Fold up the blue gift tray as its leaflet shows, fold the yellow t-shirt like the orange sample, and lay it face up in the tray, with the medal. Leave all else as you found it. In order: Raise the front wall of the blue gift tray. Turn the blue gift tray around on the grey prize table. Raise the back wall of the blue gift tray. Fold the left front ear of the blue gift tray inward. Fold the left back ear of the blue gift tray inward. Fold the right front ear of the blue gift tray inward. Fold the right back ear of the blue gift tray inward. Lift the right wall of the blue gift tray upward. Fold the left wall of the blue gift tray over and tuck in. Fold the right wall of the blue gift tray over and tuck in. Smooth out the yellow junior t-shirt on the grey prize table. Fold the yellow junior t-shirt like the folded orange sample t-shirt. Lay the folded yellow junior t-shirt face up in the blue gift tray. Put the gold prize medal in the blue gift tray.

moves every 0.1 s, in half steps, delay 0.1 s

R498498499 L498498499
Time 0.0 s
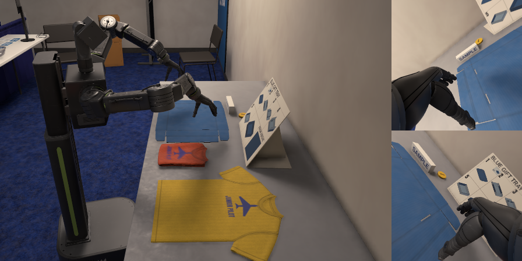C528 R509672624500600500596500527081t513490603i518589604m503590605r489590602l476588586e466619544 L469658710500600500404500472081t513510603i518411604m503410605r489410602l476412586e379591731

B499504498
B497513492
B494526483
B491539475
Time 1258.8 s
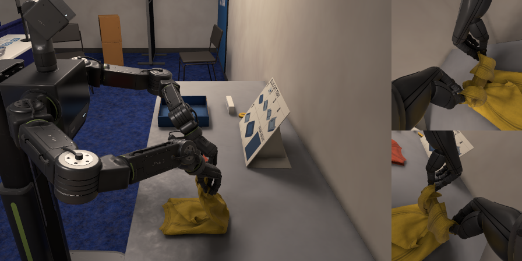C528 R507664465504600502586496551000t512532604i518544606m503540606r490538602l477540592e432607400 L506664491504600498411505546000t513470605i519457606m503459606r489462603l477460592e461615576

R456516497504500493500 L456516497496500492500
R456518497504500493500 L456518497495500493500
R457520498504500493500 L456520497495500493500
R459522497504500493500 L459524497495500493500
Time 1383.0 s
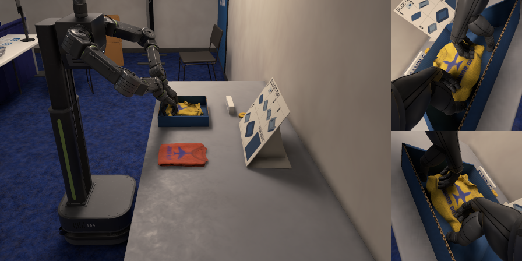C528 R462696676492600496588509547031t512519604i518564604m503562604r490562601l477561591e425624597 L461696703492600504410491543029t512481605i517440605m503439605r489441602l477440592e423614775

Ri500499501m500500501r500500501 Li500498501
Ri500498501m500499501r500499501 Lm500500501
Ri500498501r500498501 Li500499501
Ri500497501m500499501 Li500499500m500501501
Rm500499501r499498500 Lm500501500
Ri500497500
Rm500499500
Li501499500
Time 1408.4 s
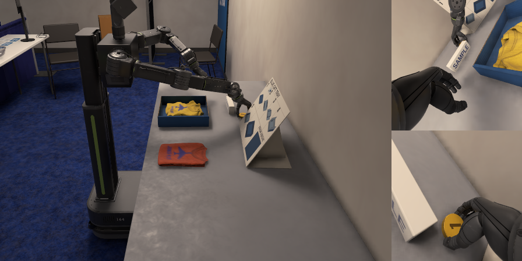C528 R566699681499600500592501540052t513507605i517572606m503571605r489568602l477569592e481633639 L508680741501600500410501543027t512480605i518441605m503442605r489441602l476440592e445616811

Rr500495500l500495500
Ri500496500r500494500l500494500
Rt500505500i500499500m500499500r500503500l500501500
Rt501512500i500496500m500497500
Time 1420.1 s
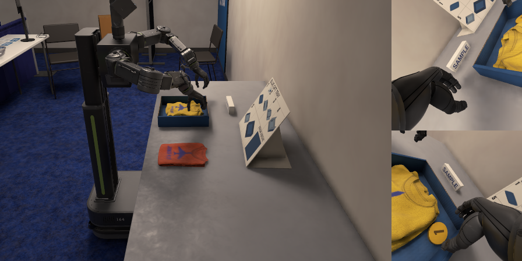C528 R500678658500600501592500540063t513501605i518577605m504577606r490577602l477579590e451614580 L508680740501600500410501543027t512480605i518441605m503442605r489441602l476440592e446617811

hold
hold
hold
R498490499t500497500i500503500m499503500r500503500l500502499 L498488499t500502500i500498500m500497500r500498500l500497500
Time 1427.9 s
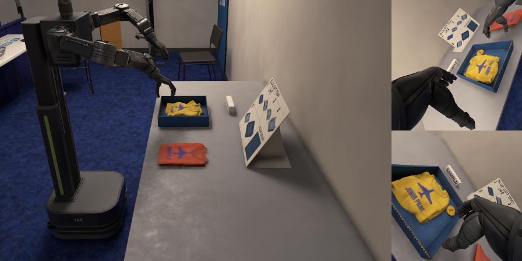C528 R461663659502599488597501524058t513504605i518575605m504575605r490575602l477576591e404591594 L445636737500600500410500544081t512510603i518411604m503410606r489410603l477412586e383582810

R540538505491514498500
R540538505491514498500
R540538505491514498500e529522553
R540538505491514498500e528518554
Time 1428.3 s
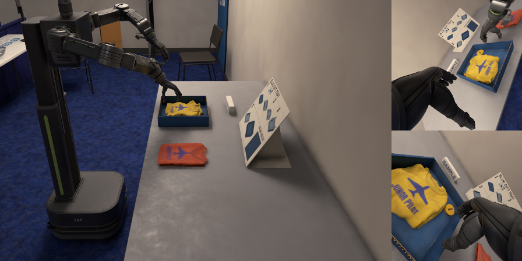C528 R468670660502599484599501516058t513504605i518575605m504575605r490575602l477576591e409595601 L445636737500600500410500544081t512510603i518411604m503410606r489410603l477412586e383582810

R540538505491514498500
R540538505491514498500
R537538505493514496500
R533540504493512496500
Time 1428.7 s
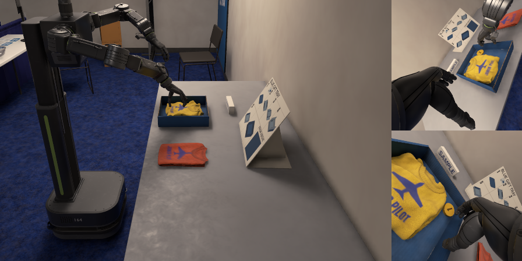C528 R476677661500598478600501507058t513504605i518575605m504575605r490575602l477576591e413599610 L445636737500600500410500544081t512510603i518411604m503410606r489410603l477412586e383582810

R522546502
R510552500498504499500
R500556500
R497552497
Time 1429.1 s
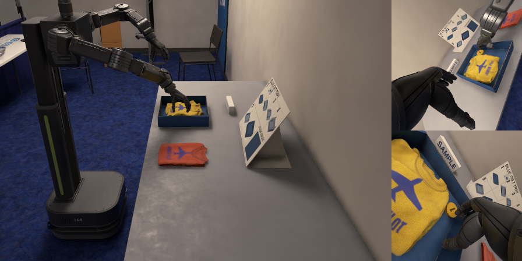C528 R480685661500597476600501502058t513504605i518575605m504575605r490575602l477576591e414605618 L445636737500600500410500544081t512510603i518411604m503410606r489410603l477412586e383582810

R497536497
hold
hold
R497500500
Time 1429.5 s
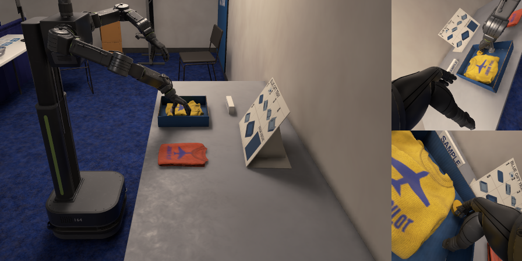C528 R480691661500597476600500502058t513504605i518575605m504575605r490575602l477576591e414610620 L445636737500600499410500544081t512510603i518411604m503410606r489410603l477412586e383582810

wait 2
R498504499
R497508497
R496510499
R496510499
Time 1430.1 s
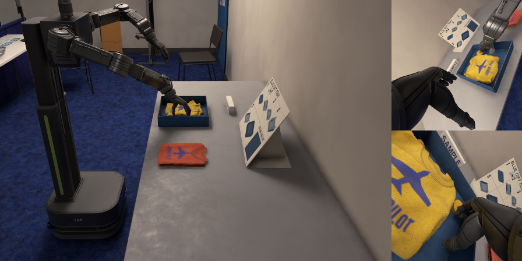C528 R480692661500597476600500502058t513504605i518575605m504575605r490575602l477576591e414610620 L445636737500600499410500544081t512510603i518411604m503410606r489410603l477412586e383582810

R498512499498500499500
R498512499
R498512499e501504511
R496512499
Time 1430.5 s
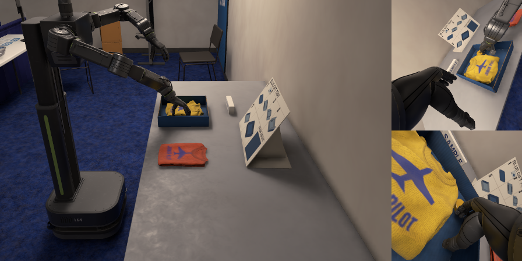C528 R479695661501597475600500502058t513504605i518575605m504575605r490575602l477576591e414612621 L445636737500600500410500544081t512510603i518411604m503410606r489410603l477412586e383582810

R497512497
R497512497
hold
hold
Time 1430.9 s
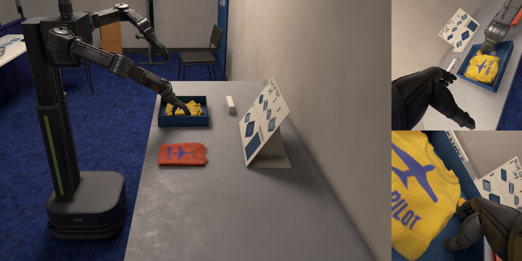C528 R479697661501597475600500502058t513504605i518575605m504575605r490575602l477576591e414613622 L445636737500600500410500544081t512510603i518411604m503410606r489410603l477412586e383583810

hold
R497498500
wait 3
R499498502
R498498506
R498498509
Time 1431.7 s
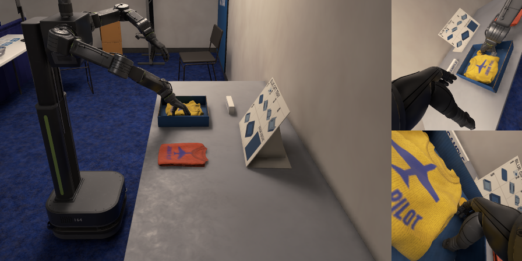C528 R479697661501597475600500502058t513504605i518575605m504575605r490575602l477576591e414613623 L445636737500600500410500544081t512510603i518411604m503410606r489410603l477412586e383583810

R498500509
R498500509
R498498509
R498498509
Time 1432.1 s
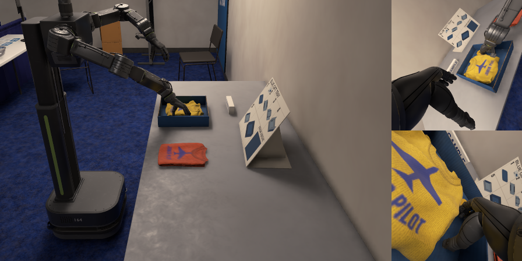C528 R479697663501597475600500502058t513504605i518575605m504575605r490575602l477576591e414613624 L445636737500600499410500544081t512510603i518411604m503410606r489410603l477412586e383583810

R498498509
R498498509
R498498509
R498498509
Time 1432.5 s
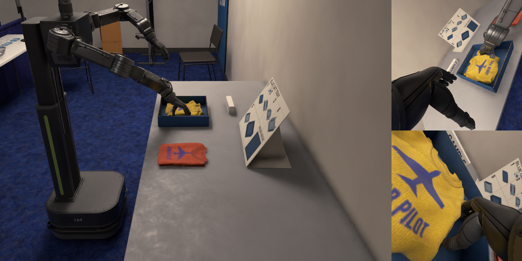C528 R479697665501597475600500502058t513504605i518575605m504575605r490575602l477576591e414614625 L445636737500600500410500544081t512510603i518411604m503410606r489410603l477412586e383583810

R496498507
R496498507
R497498510503500500500
R497498510
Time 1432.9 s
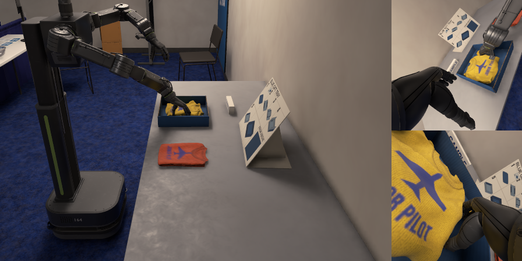C528 R479697666501597475600500502058t513504605i518575605m504575605r490575602l477576591e414614626 L445636737500600499410500544081t512510603i518411604m503410606r489410603l477412586e383583810

R498500509
R498500506500500500500
hold
hold
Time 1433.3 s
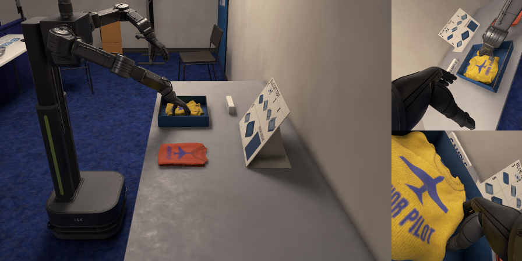C528 R479697668501597476600500502058t513504605i518575605m504575605r490575602l477576591e414614627 L445636737500600500410500544081t512510603i518411604m503410606r489410603l477412586e383583810

hold
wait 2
R497498503
R498498506
R498498509
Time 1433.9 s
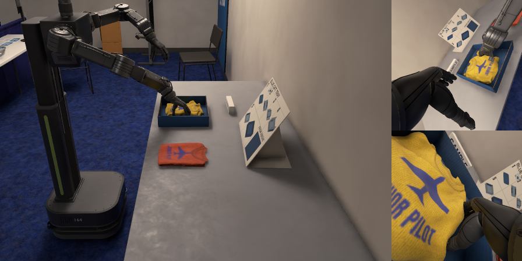C528 R479697669501597476600500502058t513504605i518575605m504575605r490575602l477576591e414614627 L445636737500600500410500544081t512510603i518411604m503410606r489410603l477412586e383583810

R498498509
R498498509
R498498509
hold
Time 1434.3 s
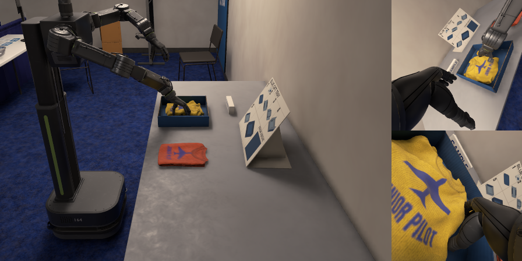C528 R479697671500597476600500502058t513504605i518575605m504575605r490575602l477576591e414615629 L445636737500600499410500544081t512510603i518411604m503410606r489410603l477412586e383583810

hold
R497498500
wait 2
R496498492
R497498485
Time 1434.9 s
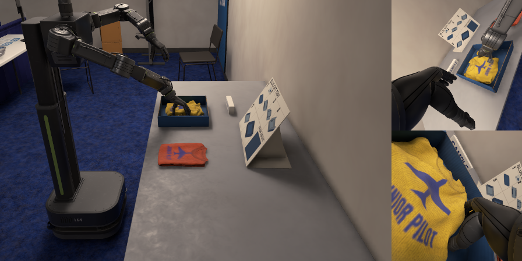C528 R479697671501597476600500502058t513504605i518575605m504575605r490575602l477576591e414615629 L445636737500600499410500544081t512510603i518411604m503410606r489410603l477412586e383583810

R497498479
R498498477e500492490
R498498477498500499500
R499498479
